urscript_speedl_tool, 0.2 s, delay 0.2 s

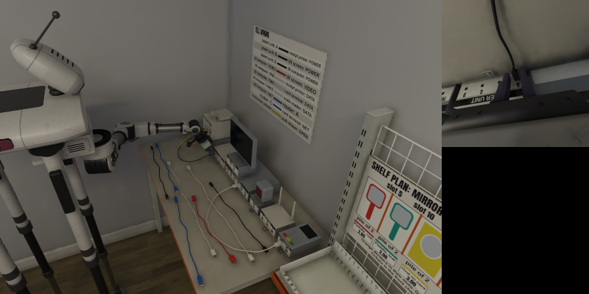R -56 1014 1491, 40 90 18, -40 0 91, 22. Base. Camera 1850, 0 55 84, 100 0 0

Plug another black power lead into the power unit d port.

speedl(in_tool([0.039, -0.026, -0.125, -0.18, 0.01, -0.37]), a=5)
rq_move(205)
set_base([0.000, 0.000, 0.00])
